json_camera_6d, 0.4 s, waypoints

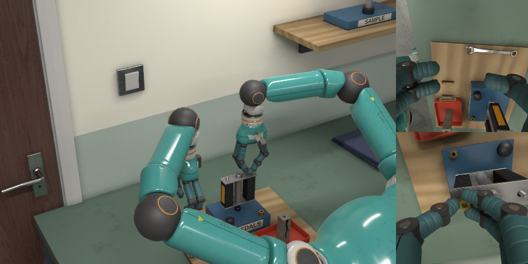R 151 102 1664, 2 88 48, -93 19 -32, 2, tips 0 -11 145, 12 7 146, -12 10 146. L -31 183 1478, 1 88 48, -44 -43 79, 46, tips 0 32 129, 12 -31 131, -12 -31 131. Base. Camera 1962, -1 -87 -49
{"right": {"position": [0.151, 0.102, 1.664], "rotation": [0.373, 0.438, -0.818, -0.927, 0.192, -0.321], "gripper": 0.002, "thumb": [0.000, -0.011, 0.145], "index": [0.012, 0.007, 0.146], "middle": [-0.012, 0.010, 0.146]}, "left": {"position": [-0.031, 0.183, 1.478], "rotation": [-0.899, 0.219, -0.379, -0.438, -0.432, 0.789], "gripper": 0.046, "thumb": [0.000, 0.032, 0.129], "index": [0.012, -0.031, 0.131], "middle": [-0.012, -0.031, 0.131]}, "base": [0.000, 0.000, 0.000]}

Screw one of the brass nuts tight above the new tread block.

{"right": {"position": [0.150, 0.102, 1.664], "rotation": [-0.555, 0.409, -0.724, -0.831, -0.257, 0.493], "gripper": 0.000, "thumb": [0.000, -0.004, 0.142], "index": [0.012, 0.003, 0.144], "middle": [-0.012, 0.003, 0.144]}, "left": {"position": [-0.031, 0.182, 1.478], "rotation": [-0.899, 0.219, -0.379, -0.438, -0.431, 0.789], "gripper": 0.046, "thumb": [0.000, 0.032, 0.130], "index": [0.012, -0.031, 0.131], "middle": [-0.012, -0.031, 0.131]}, "base": [0.000, 0.000, 0.000]}
